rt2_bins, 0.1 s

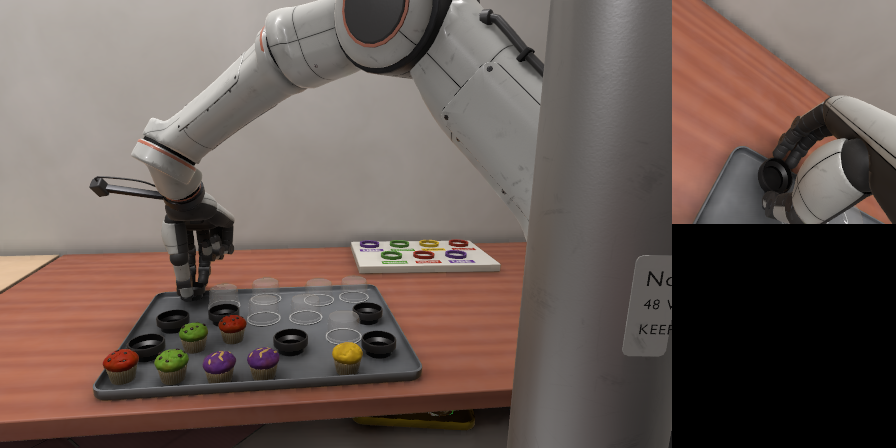R 591 537 842, 3 0 -100, 100 7 3, 44, tips 22 35 177, 34 101 178, 9 100 178, -14 57 90, -30 57 81. Base. Camera -215 249 1143, 97 2 -22, 3 -100 0

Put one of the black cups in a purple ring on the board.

0 129 125 142 128 128 128 200 128 128 128 128 127 127 128 128 128 128 128 127 128 128 128 128 128 128
